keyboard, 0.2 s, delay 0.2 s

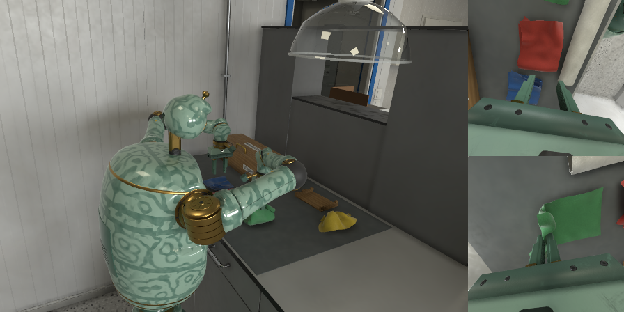R 146 653 1198, 0 100 -1, -48 1 88, 6. L -40 606 1443, 1 100 0, -87 0 -49, 44. Base. Camera 1644, 2 34 94, 100 -5 0

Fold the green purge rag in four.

R> a8 f2 w14 x2
